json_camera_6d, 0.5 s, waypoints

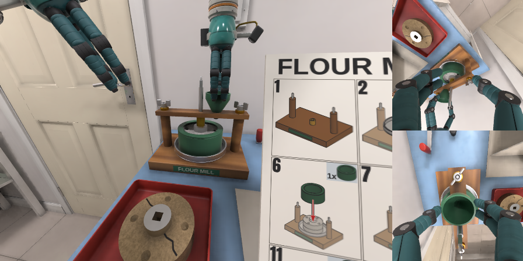R 59 -101 337, 2 91 42, -15 42 -90, 60, tips 0 -39 145, 12 38 147, -12 39 147. L -154 -97 241, 35 72 60, -59 -33 74, 55, tips 0 36 146, 12 -36 147, -12 -36 146. Base. Head -14 24. Camera 1066, 0 -91 -41
{"right": {"position": [0.059, -0.101, 0.337], "rotation": [0.988, 0.041, -0.146, -0.150, 0.417, -0.896], "gripper": 0.060, "thumb": [0.000, -0.039, 0.145], "index": [0.012, 0.038, 0.147], "middle": [-0.012, 0.039, 0.147]}, "left": {"position": [-0.154, -0.097, 0.241], "rotation": [-0.731, 0.608, -0.310, -0.588, -0.331, 0.738], "gripper": 0.055, "thumb": [0.000, 0.036, 0.146], "index": [0.012, -0.036, 0.147], "middle": [-0.012, -0.036, 0.146]}, "base": [0.000, 0.000, 0.000], "head": [-0.250, 0.420]}

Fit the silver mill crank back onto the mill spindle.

{"right": {"position": [0.061, -0.125, 0.328], "rotation": [0.988, 0.042, -0.146, -0.150, 0.418, -0.896], "gripper": 0.074, "thumb": [0.000, -0.047, 0.145], "index": [0.012, 0.045, 0.147], "middle": [-0.012, 0.045, 0.147]}, "left": {"position": [-0.154, -0.097, 0.241], "rotation": [-0.731, 0.608, -0.310, -0.588, -0.331, 0.738], "gripper": 0.055, "thumb": [0.000, 0.037, 0.146], "index": [0.012, -0.036, 0.147], "middle": [-0.012, -0.036, 0.146]}, "base": [0.000, 0.000, 0.000], "head": [-0.250, 0.420]}
